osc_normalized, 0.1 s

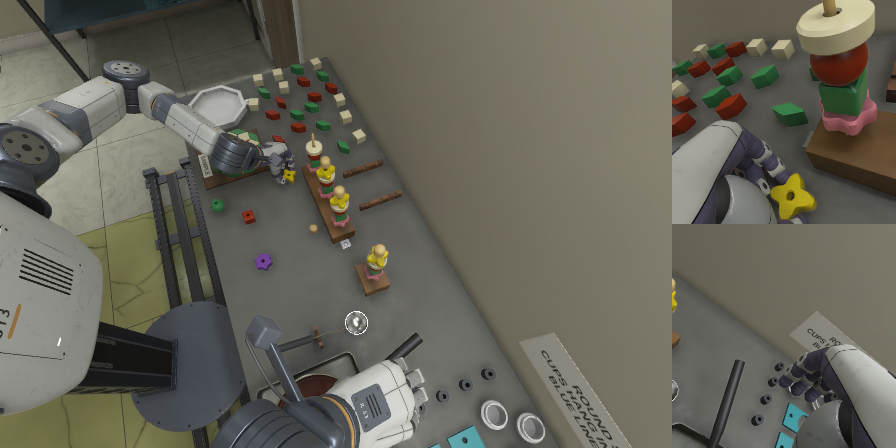R 575 -199 278, 0 0 -100, 98 20 0, 70, tips 15 5 124, 21 89 126, 4 90 126, -12 90 121, -28 92 108. L 492 361 16, 23 -13 -97, -51 -86 0, 18, tips 16 -22 124, 15 -67 126, 6 -44 74, -10 -40 66, -21 -39 59. Camera 536 -194 773, 7 44 -89, 98 -18 -1

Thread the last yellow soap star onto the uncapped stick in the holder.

[0.000, 0.000, 0.000, 0.000, 0.000, 0.000, -0.46, 0.000, 0.000, 0.000, 0.000, 0.000, 0.000, 0.000, 0.000, 0.000, 0.000, 0.000, 0.000, 0.000, 0.000, 0.000, 0.000, 0.000, 0.000, 0.000, 0.000, 0.000, 0.68, 0.000, 0.019, 0.000, 0.000, -0.013, -0.005, 0.000, 0.000, 0.000, 0.000, 0.000, 0.000, 0.000, 0.000, 0.000]
